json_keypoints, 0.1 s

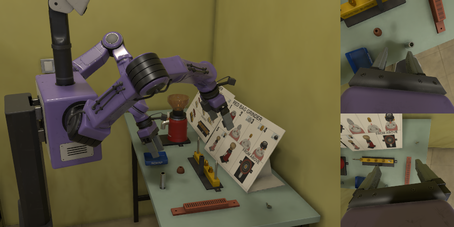R 567 -230 333, 44 1 -90, 3 -100 0, 94. L 399 -19 140, 32 -26 -91, -68 -73 -3, 50. Base. Camera -103 -1210 814, 40 84 -36, 91 -42 1
{"right": {"points": [514.8, -231.3, 441.2, 565.8, -172.8, 333.3, 569.2, -286.8, 333.5]}, "left": {"points": [359.7, 13.1, 249.1, 374.6, -44.3, 139.0, 422.7, 7.2, 141.2]}, "base": [0.0, 0.0, 0.000]}

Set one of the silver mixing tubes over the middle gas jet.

{"right": {"points": [514.7, -231.4, 441.2, 565.6, -172.9, 333.4, 569.2, -286.8, 333.5]}, "left": {"points": [346.4, -21.9, 223.3, 355.5, -82.5, 114.2, 407.4, -34.8, 114.9]}}
